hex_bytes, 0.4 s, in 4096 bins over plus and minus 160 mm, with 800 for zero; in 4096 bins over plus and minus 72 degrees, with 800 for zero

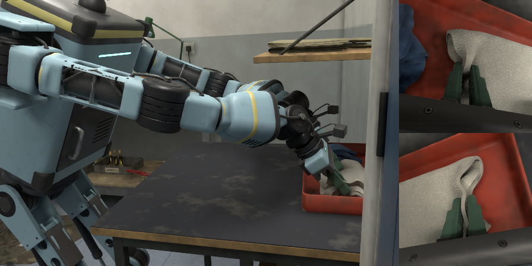R 327 357 847, 63 78 -4, -26 16 -95, 8. L 371 359 1012, 54 78 -30, -27 -17 -95, 11. Base. Camera 1175, -1 24 97, 100 5 0

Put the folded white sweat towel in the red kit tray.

7C78148467FF7E7805F627D97F783B8017E8801F26800800800
